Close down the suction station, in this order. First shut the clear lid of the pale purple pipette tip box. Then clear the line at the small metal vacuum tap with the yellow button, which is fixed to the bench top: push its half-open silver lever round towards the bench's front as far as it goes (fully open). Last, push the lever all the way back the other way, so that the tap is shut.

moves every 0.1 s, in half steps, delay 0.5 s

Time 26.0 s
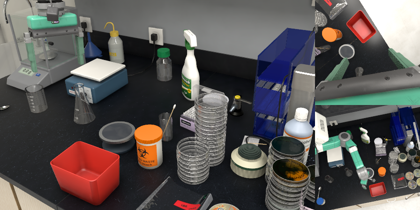C530 R432585451497599486416490447110e458537542

hold
R500504500
R500514500e500514500
R500528500e500528500
R500542500e500542500
R500552500e498548501
R500552500e499548502
R500546500e501544502
R500542500e500542500
R500540500e500540500
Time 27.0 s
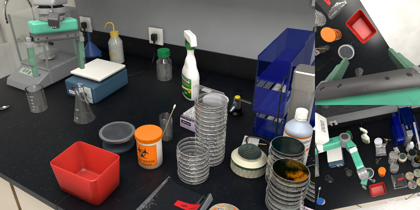C530 R432590451497599486416490447110e458542542

R500540500e500540500
R500542500e500542500
R500542500e500542500
R500538500e500540500
R500536500e500538500
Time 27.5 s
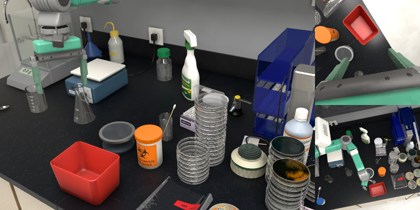C530 R432602451497599487416490447110e458553542

R500538500e500538500
R500538500e500538500
R500536500e502536499
R500526500e502534499
R500514500e502522499
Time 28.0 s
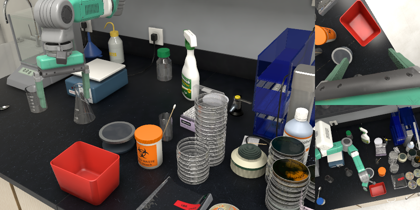C530 R432612451497599486416490447110e458563542

hold
hold
hold
hold
hold
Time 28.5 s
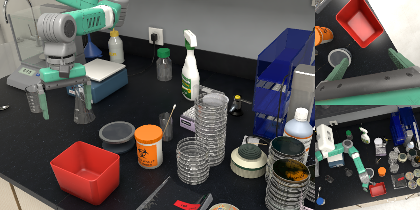C530 R432620451497599486416490447110e458572542

R518502511494498495490
R540502523490494488471
R566504539484490482500
R580502545479488477481
R591502554476486476500
R594500556476486474481
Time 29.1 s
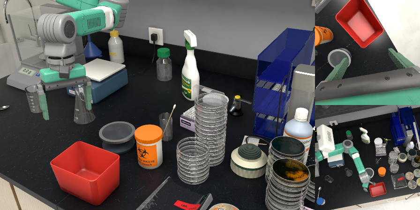C530 R434620453499599484416491447090e458572543

R596502557476486474500
R599502558476486474484
R597502559478486475500
R599500560478486475488
R598500563481486477500
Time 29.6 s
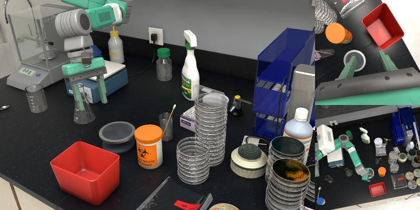C530 R453620464519593469420496439042e461575565

R595500561481486478494
R595502561484486482500
R596504563485486484494
R596502563487486485500
R594502564490486488500
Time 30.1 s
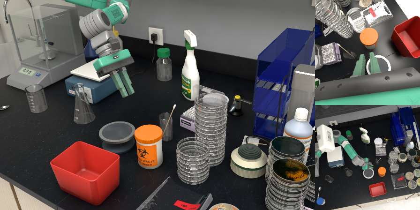C530 R480620481545578456429501430006e456579591

R593502562491488490500
R594504564493488492500
R595506566493488492500
R592504564494488493500
R590504563494488493500e488502516
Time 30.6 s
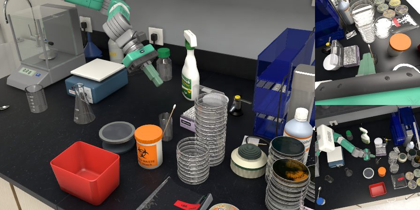C530 R504621497559566454438501422000e448581607

R584502558494490493500e491504511
R568504547496492495500
R550502535497492497500
R526500517
R509500508499498498500
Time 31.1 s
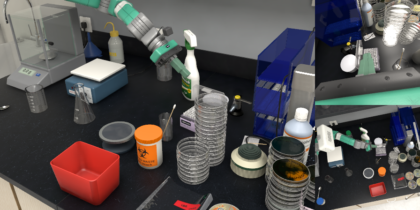C530 R525622512567561457445500416000e444580614

R501500502
hold
hold
R517512495
R536528489
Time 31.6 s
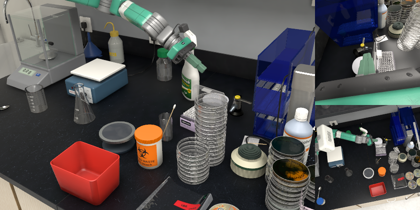C530 R536622520571558459450500414000e444580614

R547546484
R544558485
R524560482
R501556477
R475538466
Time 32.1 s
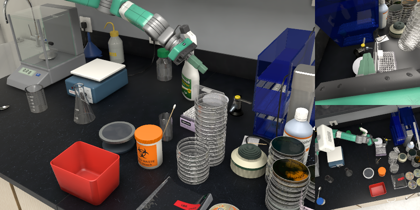C530 R539625519571557459450500414000e445580612

R460520458
R455516453501498502500
R457522452
R462532457501498502500
R466538464e483540472
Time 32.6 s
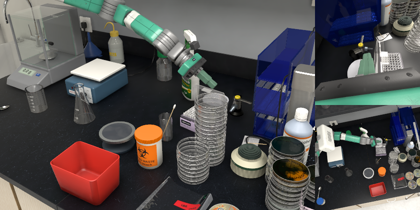C530 R542638512571557459450500414000e447587603

R476540476
R482538482
R491530490
R494522493
R497512497
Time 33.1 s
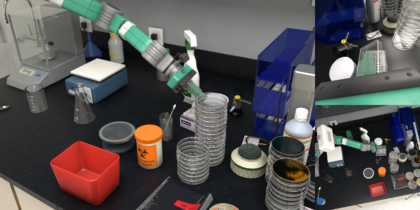C530 R532646502570559460451500413000e444595597

hold
hold
R499484502502498501500
R506462505502496501500
R533442505501494502500
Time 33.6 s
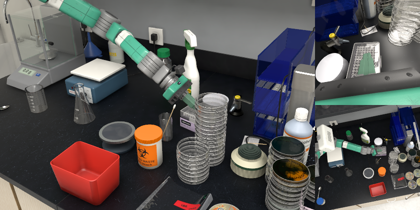C530 R531651500571558460451500413000e442600594

R561440507501492502500
R583452507501492502500
R596470507500494500500
R602482507500494500500
R602488507500494500500
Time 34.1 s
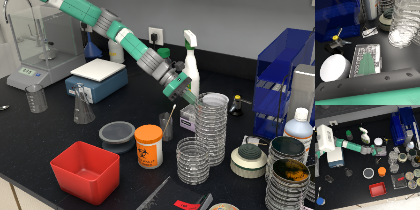C530 R532645500571559462453500412000e444596595

R598492508501494502500
R595496511
R589500517500496500500
R580510524502496499500
R558528527502496499500
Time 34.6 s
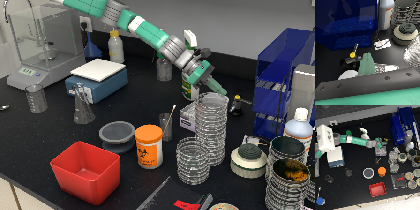C530 R556637502573560466458500409000e455584584

R535544521
R507550510
R491542492499500498500
R482526480499502498500
R477512471500504500500
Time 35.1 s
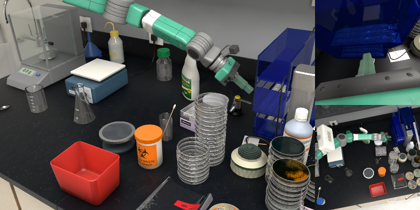C530 R577639507573561469461500408000e460576562

R472504477
R467504479
R466504485500502500500
R474504491
R484504494
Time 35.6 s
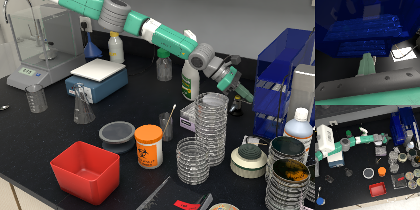C530 R575647505573560468460500408000e458580555

R491502497
hold
hold
R508490498
R514476498
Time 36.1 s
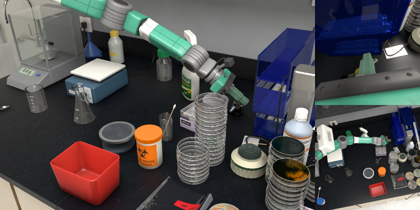C530 R570647502573560468459500409000e458581565

R498464499e510478526
R470466503
R447484505
R442506501
R458530500500502500500
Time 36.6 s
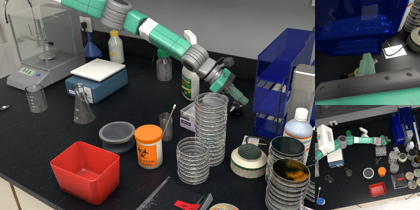C530 R571643501573560467459500409000e459580564

R487544500
R520534496500500500500
R538516493500498500500
R550502500
R552500507500496500500
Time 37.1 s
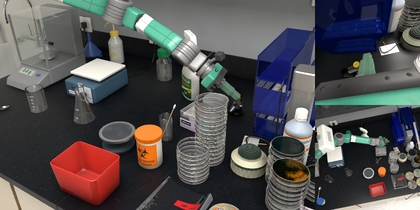C530 R560643501573560467459500409000e457582577

R548498521
R540498530500496500500
R530498537
R520498532
R511500522
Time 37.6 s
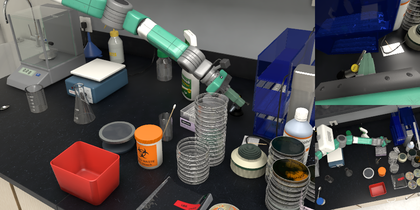C530 R570647502573560468460500408000e459580564

R506500513502498499500
hold
hold
hold
R503488497
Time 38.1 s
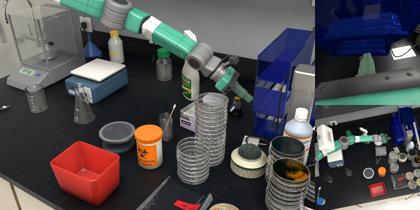C530 R575647507573560468461499408000e459579559

R499470482502498499516
R488444474
R470428476500500500540
R447420484499502498540
R423428485499504498540
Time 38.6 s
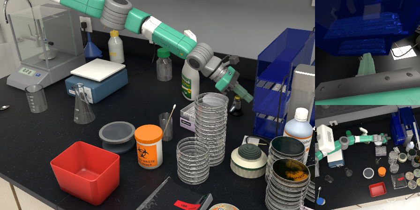C530 R575645507574560470462500408000e459578559

R406442484497506497540
R404456485497506497534
R417470487497506497500
R440482489
R467492493
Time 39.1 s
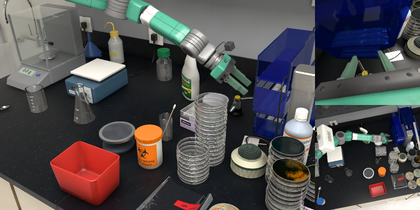C530 R565630502574560469461501408076e461573577

R486498496500502500500
hold
hold
hold
hold
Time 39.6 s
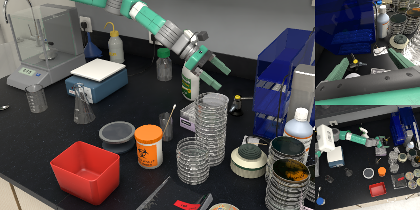C530 R548622499574557466458500409110e457575591

hold
hold
hold
hold
hold
